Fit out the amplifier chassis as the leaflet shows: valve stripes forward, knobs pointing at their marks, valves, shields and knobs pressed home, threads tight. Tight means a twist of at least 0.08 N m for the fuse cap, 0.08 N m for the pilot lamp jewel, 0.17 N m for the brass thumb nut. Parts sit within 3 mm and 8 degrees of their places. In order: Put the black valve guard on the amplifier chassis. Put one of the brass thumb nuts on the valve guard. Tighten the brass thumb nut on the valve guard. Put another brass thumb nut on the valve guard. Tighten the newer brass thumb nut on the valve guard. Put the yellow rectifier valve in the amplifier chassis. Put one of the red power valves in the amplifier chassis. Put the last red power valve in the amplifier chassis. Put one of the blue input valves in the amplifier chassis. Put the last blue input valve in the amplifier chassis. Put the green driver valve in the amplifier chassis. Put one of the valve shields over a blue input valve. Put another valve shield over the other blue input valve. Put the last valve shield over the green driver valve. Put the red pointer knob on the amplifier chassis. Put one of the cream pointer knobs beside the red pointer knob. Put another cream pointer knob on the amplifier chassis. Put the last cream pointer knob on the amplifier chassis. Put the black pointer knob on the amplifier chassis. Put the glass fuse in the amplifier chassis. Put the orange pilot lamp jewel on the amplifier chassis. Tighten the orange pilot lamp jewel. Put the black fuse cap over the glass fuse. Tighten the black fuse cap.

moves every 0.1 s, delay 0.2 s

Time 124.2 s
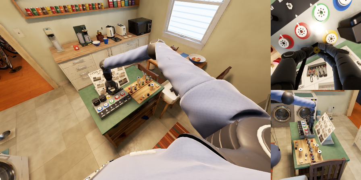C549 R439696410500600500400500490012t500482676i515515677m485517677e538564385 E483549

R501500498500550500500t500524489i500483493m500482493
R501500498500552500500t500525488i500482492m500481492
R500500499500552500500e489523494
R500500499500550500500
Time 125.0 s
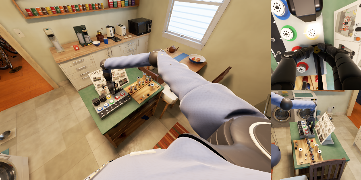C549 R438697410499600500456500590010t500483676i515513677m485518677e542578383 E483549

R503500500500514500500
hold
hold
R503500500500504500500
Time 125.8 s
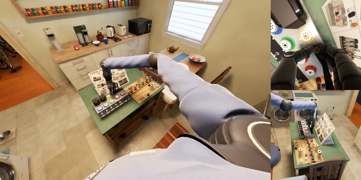C549 R438696410499600500486500599009t500484675i515513677m485518677e543582383 E483549

hold
R502499499
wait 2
R502500499
hold
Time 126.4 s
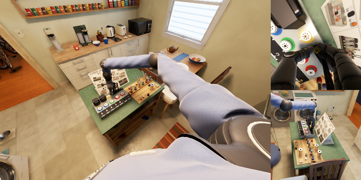C549 R437696409499600500487500599009t500484675i515513677m485518677e543582383 E483549

R502499499
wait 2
Rt500521490i500487495
R503500499t500510496i500494498m500489497
R504500500500499500500t500499500i500500499m500500501
Rt500498500i500501500m500501500
R503500500500496500500t500498499i500502499m500502499
R503499500500483500500t500497499i500503499m500504499
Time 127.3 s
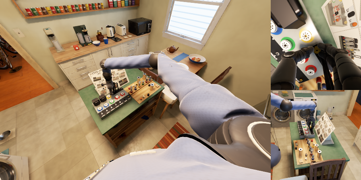C549 R438696410499600500486500599013t500482676i515515677m485519678e543582383 E483549

R504498500500467500500t500495500i500507500m500506500
R503498499500458500500t500494501i500508500m500504500e480486500
R502500499500458501500i500507501m500501500
R501501499501467500500t500498501i500503501
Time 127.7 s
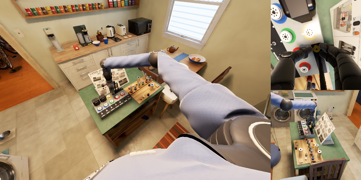C549 R438696410500600500455500589022t500477675i515520677m485524678e543579383 E483549

R502503499500478500500
R502502499500489500500
R502501500i500499500
hold
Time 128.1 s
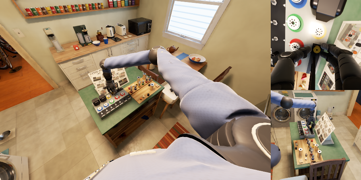C549 R439696410500600500422500562028t500474676i515525678m485524678e541574384 E483549

hold
Rt500504500i500495500m500496500
hold
Rt500504500i500495500m500496500
Rt500504500i500495500m500496500
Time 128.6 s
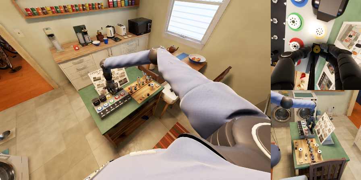C549 R438696410500600500421499562023t500476676i515522678m485522678e542574384 E483549

Rt500504500i500495500m500496500
Rt500504500i500495500m500496500
Rt500499500i500501500m500496500
Rt500505498i500496498m500497499
Rt500515494i500488495m500490496
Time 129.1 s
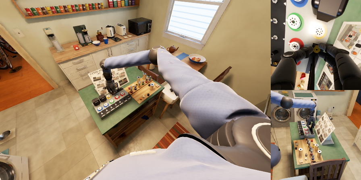C549 R438696410500600500422499562015t500481677i515517678m485518678e542574384 E483549

Rt500519492i500485494m500487495
R501500499500503500500m500488495
R501500499500508500500i500485494m500487495
R501500499500512500500
R501500499500514500500t500520491i500484494m500485494
R501500499500514500500t500522489i500483493m500483493
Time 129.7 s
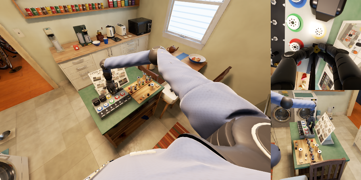C549 R438696410500600500425500566011t500483676i515515677m485516677e542575384 E483549

R501500499500514500500t500525488i500481492m500481492
R501500499500512500500
R501500499500509500500e484503496
R501500499500506500500
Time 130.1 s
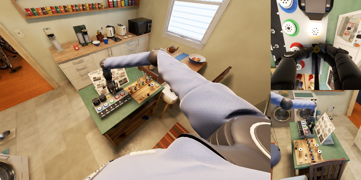C549 R438696410500600500439500579010t500483676i515515677m485516677e542577384 E483549

R502500499500499500500
hold
hold
hold
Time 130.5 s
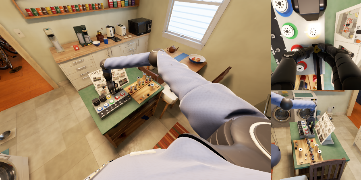C549 R438697410500600500445500583010t500483676i515515677m485516677e542578384 E483549

hold
R501500499500504500500e481499498
R501500499500507500500e482495498
R501500499500506500500
R502500499
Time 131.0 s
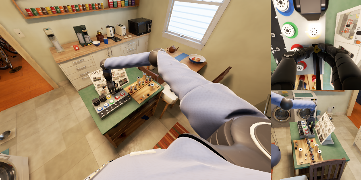C549 R438696410500600500445500583010t500483676i515515678m485516677e542576384 E483549

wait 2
Rt500513495i500490496m500490496
Rt500501500i500499500m500499500
Rt500499500i500501500m500501500
Rt500498500i500502500m500502500
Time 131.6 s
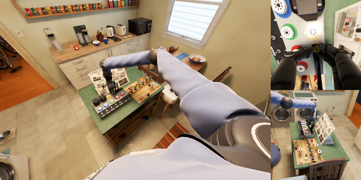C549 R438696410500600500449500586011t500483676i515515678m485517678e542575384 E483549

Rt500497499i500504499m500503499
Rt500493500i500508500m500507500
Rt500493500i500509500m500507500
Rm500504500
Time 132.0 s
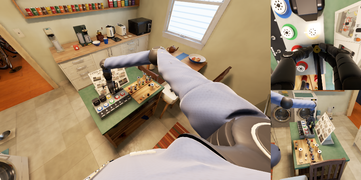C549 R438696410500600500449500586018t500480676i515519678m485520677e542575384 E483549

Ri500502500m500501500
hold
R501497499i500499500
R501491499
R501479499
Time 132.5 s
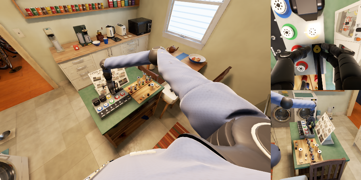C549 R438696410500600500449500586030t500473676i515526678m485525678e542575384 E483549

R501466499e486473501
R501453500e485457502
R501443500e486456501
R506440503500498499500e490465500
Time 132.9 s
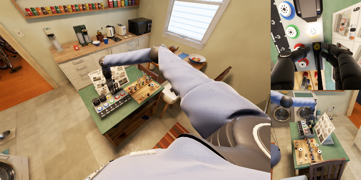C549 R438688409500600500449500586030t500473676i515525678m485525678e543569385 E483549

R514443509499494499500
R527456519498489498500e495461498
R540475529498484496500e490448496
R548490537498480495500e489461496
